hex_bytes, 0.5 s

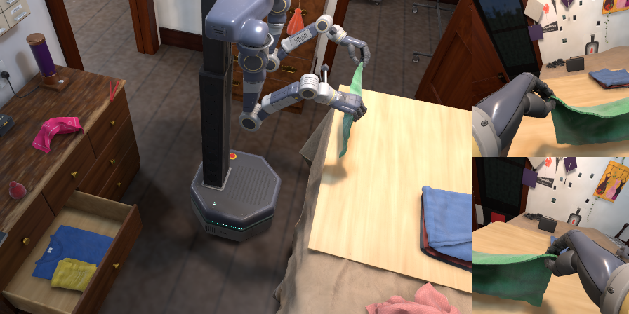R 487 982 1112, 50 84 22, 83 -39 -39, 1, tips 16 42 123, 21 56 126, 4 59 126, -13 50 122, -27 52 110. L 568 981 1408, 29 78 -55, -93 37 4, 0, tips 15 -45 122, 21 -58 126, 4 -57 124, -12 -52 122, -27 -53 109. Base. Camera 1749, 3 75 66, 100 -4 0

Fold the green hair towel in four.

7DC8047F9800800800FFF80080080080080080080080080080080080080080080082280580D800800800FFF8008008008008008008008008008008008008008008007FE8A37F9
